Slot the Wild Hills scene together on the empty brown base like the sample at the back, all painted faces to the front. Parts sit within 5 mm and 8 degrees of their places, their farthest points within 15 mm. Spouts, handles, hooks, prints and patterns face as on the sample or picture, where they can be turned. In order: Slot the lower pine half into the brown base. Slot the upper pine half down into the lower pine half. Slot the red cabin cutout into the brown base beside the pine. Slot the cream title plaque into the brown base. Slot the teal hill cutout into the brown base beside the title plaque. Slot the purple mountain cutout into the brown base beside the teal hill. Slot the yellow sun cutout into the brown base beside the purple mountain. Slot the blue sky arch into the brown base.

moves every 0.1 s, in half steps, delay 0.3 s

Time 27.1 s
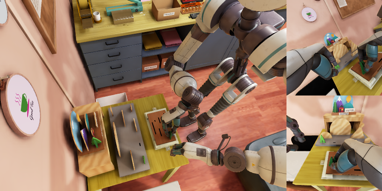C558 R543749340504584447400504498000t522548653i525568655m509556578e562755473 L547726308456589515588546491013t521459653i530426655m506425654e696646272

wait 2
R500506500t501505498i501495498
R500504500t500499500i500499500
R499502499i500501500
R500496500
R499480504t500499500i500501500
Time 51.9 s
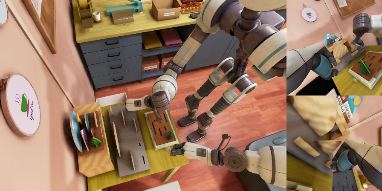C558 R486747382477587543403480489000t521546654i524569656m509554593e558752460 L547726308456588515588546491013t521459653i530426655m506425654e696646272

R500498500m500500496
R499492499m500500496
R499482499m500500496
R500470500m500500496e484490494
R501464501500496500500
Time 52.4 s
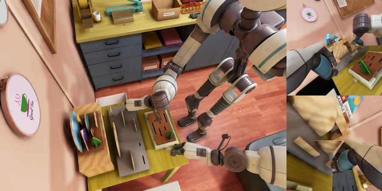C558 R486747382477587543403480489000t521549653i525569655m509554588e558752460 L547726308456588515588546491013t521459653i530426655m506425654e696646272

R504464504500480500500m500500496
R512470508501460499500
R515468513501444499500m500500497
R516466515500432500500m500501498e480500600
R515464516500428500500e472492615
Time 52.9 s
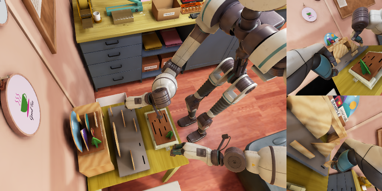C558 R486739382473587541404480480000t521549653i525569655m509554582e555750464 L547726308456588515588546491013t521459653i530426655m506425654e696646272

R517466518500426500500m500502498e470484618
R516466515499426499500e470474615
R519472512500426497500
R523474507500426497500
R528484501498424496500
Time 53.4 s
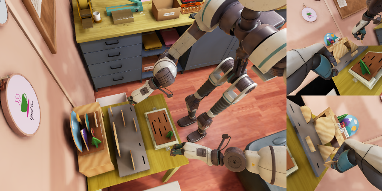C558 R490730385453586519434480428000t521549653i525569655m509556579e548748491 L547726308456588515588546490013t521459653i530426655m506425654e696646272

R534490492497424497500
R537496485497426497500
R541504478500426497500
R545510471500424497500
R550518462498424496500
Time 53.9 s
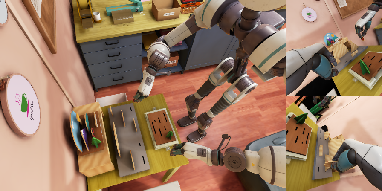C558 R498725383451586487492481402000t521549653i525569655m509556578e538735515 L547726308456588515588546491013t521459653i530426655m506425654e696646272

R554524457498426496500e460468488
R558530450500426497500e464484460
R565534443500424497500e465494434
R566536438500424497500e468498415
R566536438501424496500e470502398
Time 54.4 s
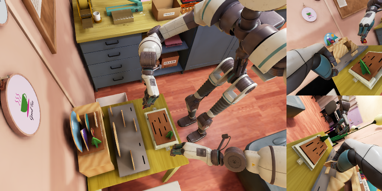C558 R513730372472587459559482421000t521549653i525569655m509556578e527725516 L547726308456589515588546490013t521459653i530426655m506425654e696646272

R565534437503426497500
R562530440501426499500
R552518448501428499500
R540506461501436499500
R523502477503452500500
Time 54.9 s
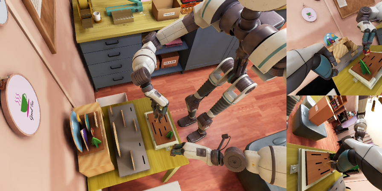C558 R530738358500587450593482468000t521549653i525569655m509556578e520725491 L547726308456589515589546490013t521459653i530426655m506425654e696646272

R507502493501468501500
R499502501500484500500
R499500501500494500500
hold
hold
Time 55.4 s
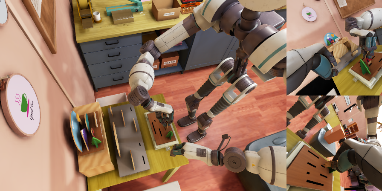C558 R538740351522587455598482512000t521549653i525569655m509556578e517722473 L547726308456589515588546491013t521459653i530426655m506425654e696646272

hold
hold
hold
hold
hold
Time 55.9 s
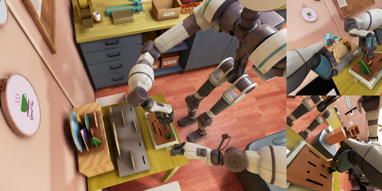C558 R538740351522587456597482513000t521549653i525569655m509556578e517721473 L547726308456589515588546491013t521459653i530426655m506425654e696646272

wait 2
R500502500501500499500
R497508500504502496500
R496512499505504494500
R497512497
R499510499
R500510500501500499500
R500510500
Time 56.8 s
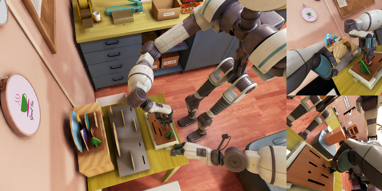C558 R537742351524587458597478511000t521549653i525569655m509556578e517722472 L547726308456589515588546491013t521459653i530426655m506425654e696646272

R500510500
R500508500
R500506500
hold
hold
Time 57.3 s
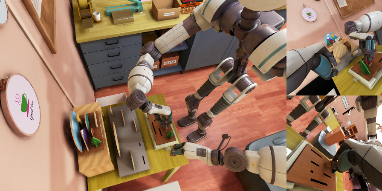C558 R537744351525587458597477511000t521549653i525569655m509556578e518723472 L547726308456589515588546491013t521459653i530426655m506425654e696646272

hold
R500502500
R500506500
R500510500501502501500
R500512500
R500510500503500500500
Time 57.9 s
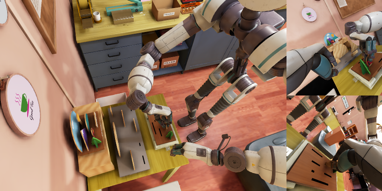C558 R537745351525587458597478511000t521549653i525569655m509556578e518723472 L547726308456589515588546491013t521459653i530426655m506425654e696646272

hold
hold
hold
Rt504510497
Rt502506498i501494498
